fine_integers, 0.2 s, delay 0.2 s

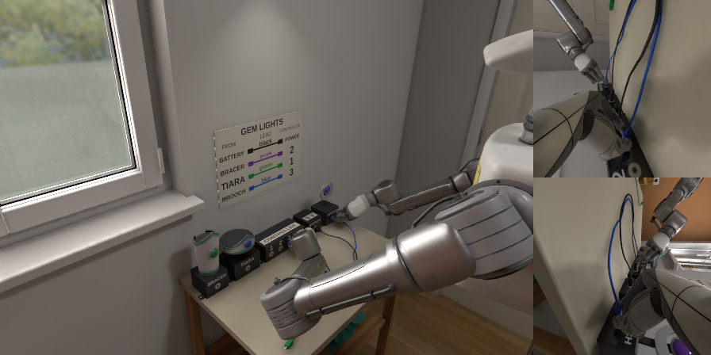R 612 -384 33, 79 -4 -61, 5 100 0, 1, tips 16 38 134, 17 62 136, 7 49 68, -11 47 60. L 648 -117 33, 78 -15 -61, 19 98 0, 1, tips 16 -38 134, 18 -61 136, 7 -49 67, -11 -47 60. Base. Camera 68 752 777, 58 -71 -41, -78 -63 -1
61193,-38351,3316,552,22286,-288,140,1646,3782,13400,1706,6154,13621,682,4931,6755,-1120,4707,6014,64766,-11706,3296,2124,22142,-1056,120,1648,-3784,13388,1776,-6138,13589,707,-4908,6721,-1105,-4674,5974,0,0,0

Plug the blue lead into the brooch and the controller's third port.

62495,-38527,3160,566,22283,-305,0,2154,6922,11984,2311,3032,12011,682,4831,6754,-1118,4704,6021,66122,-11727,3183,2110,22137,-1031,0,2150,-6896,11987,2346,-2887,11912,700,-4876,6781,-1103,-4677,5967,-10,2,0
